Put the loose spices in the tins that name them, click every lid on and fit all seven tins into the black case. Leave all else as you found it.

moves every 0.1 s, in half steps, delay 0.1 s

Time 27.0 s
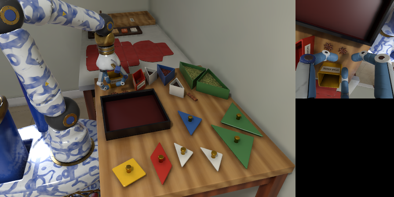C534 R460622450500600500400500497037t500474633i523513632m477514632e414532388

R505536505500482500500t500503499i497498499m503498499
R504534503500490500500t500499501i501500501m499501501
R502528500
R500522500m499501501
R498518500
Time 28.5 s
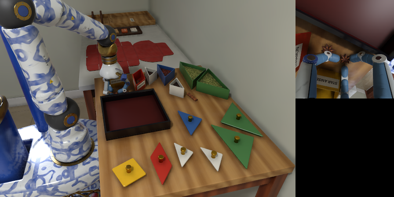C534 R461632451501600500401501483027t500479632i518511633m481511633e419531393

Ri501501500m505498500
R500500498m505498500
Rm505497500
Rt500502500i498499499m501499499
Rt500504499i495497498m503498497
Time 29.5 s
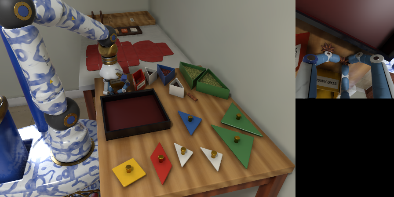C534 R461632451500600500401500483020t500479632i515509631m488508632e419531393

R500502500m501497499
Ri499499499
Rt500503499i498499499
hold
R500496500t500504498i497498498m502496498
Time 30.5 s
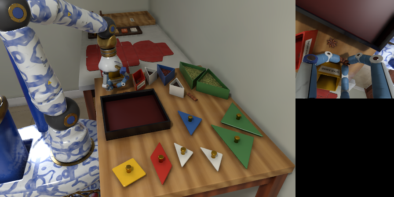C534 R461622453500600500401501483019t500479632i514508631m487508632e416532390

R495496607500500502500t500504498m503496498
R496526593
R495534558m502496498
R497524526
hold
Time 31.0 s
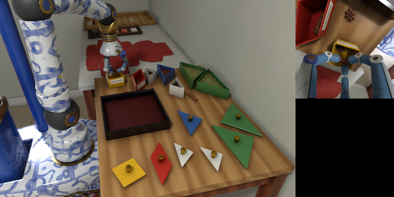C534 R460619473500600499401500483019t500479633i514508631m487508632e427531404

Rt500503498m501497499
R500500500i500500501
Rt500502498m500498499
Rt500501500i500500499m500499500
Rt500499500i500500499m499500500
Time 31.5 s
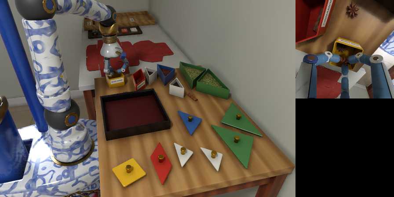C534 R460620474500600500401500483019t500479632i514509632m487508633e428531405

Rt500498500i501500499m499501500
Rt500498500i502501500m498501500
Rt500497500i504502500m496502500
Rt500492500i509505501m490506500
Rt500494500i509505501m490505500
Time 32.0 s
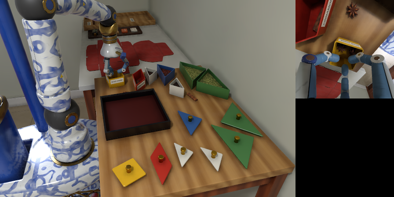C534 R460620474500600500401500483024t500477632i516510631m485509633e428531405

Ri507504501
hold
hold
R500498500i501500501
R504494499
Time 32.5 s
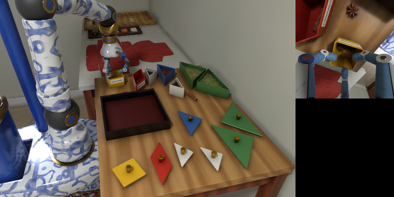C534 R460620474500600500401500483042t500471632i525515632m475514633e428531405

R520488494
R540484485
R572488473500504500500
R599494462500510500500
R614498457500516500500
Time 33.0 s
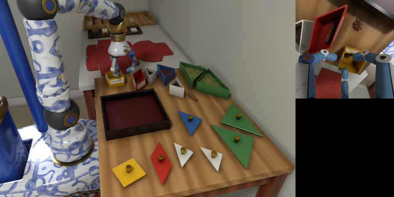C534 R471617470499600500401499486042t500471632i525515633m475514633e429531405

R619498456500518498500
R619500456498520498500
R619500456498520498500
R619500456500520498500
R617500454500522498500
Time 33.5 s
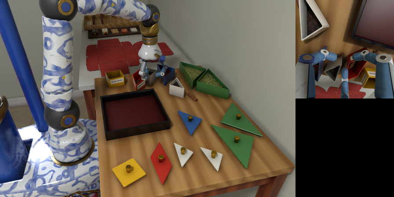C534 R503617459499600500400499503042t500471632i525515633m475514633e440532410

R617500456498522498500
R619502456498520498500
R616506458500516498500
R608510458500510498500
R581516469
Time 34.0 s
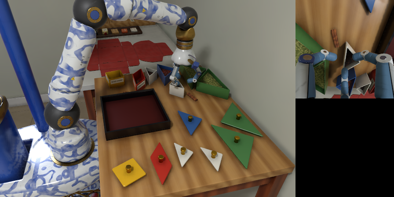C534 R534618448499600500402499520042t500471632i525515633m475514633e459539416

R552522484
R524516492
hold
hold
R500498502
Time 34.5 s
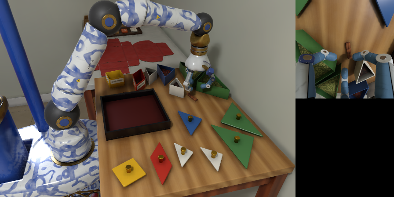C534 R544621444499600500402499521042t500471632i525515633m475514633e469544417

hold
R500502502500502500500
R498518502
R496534501500502500500
R498540502500502498500
R498540502
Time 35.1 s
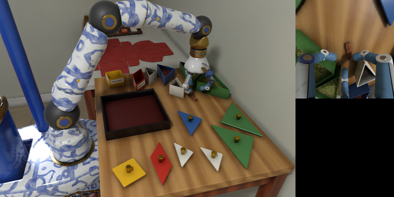C534 R543625445499600500402499522042t500471632i525515633m475514633e469544417

R500534500
R500526500
hold
R500506500
hold
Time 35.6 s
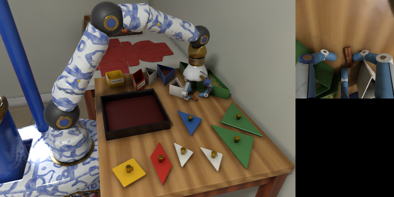C534 R543632445500600500403500522042t500471632i525514632m475514632e470545418

R500506500m500501501
Rt500503500i498500501m502500501
R500504500t500506500i496498501m504498500
R500502500
Ri496498501m504498501
Rt500503501i496498501m504498501
Rm504498501
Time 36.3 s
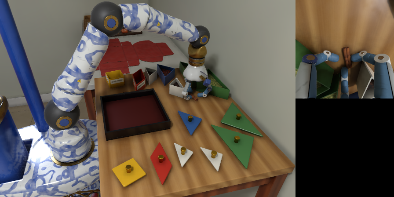C534 R543632445500600500403500522032t500476632i521512632m479512632e470545418

R500500500t500503500i496498500m504498500
Rt500503500i496498500m504497500
Rt500504500i496498500m504497500
Rt500504500i496498500m504498500
Rt500504500i501500500m500501500
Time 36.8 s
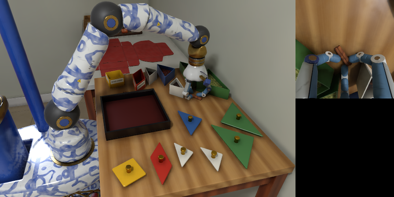C534 R543632445500600500403500522022t500481633i516510632m484509633e470545418

Rt500504500m500501500
Rt500505500
R500502500
Rt500505500
Rt500500499m501500500
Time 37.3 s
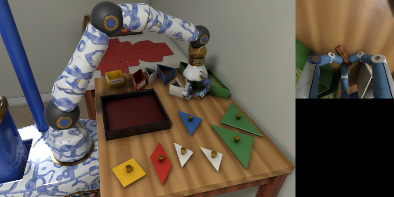C534 R543632445500600500403500522018t500486633i517510632m485509633e470545418

Rt500501498i496498498m503498498
Rt500501498i495497497m505497497
R500500500
Rt500502499m503499499
Rm502500499
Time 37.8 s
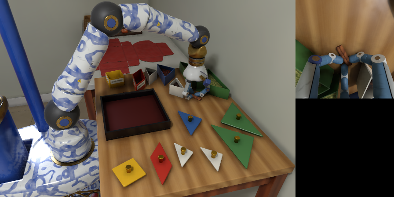C534 R543632445500600500403500522015t500487632i517510632m488506631e470545418

Rm502500499
hold
R500496500
R500476500
R498452502t500502499
R484424507500506500500m502500499
R466408518500514500500
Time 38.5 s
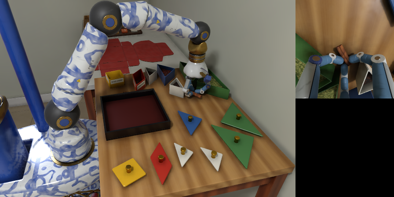C534 R543627445500600500403500522014t500488631i517510632m488506631e469544417

R437432530500526502500
R414468542500540502500
R401492548500548502500
R399500547500550502500
R399506547500548502500
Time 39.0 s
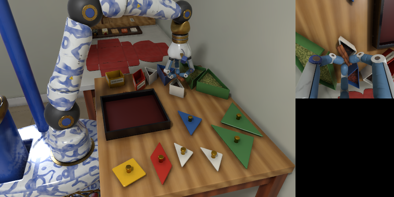C534 R525613453501600500413501549014t500488631i517510632m488506631e454537415

R399510549500546502500
R394516551500534502500
R396522551502520502500
R419526539
R450524525
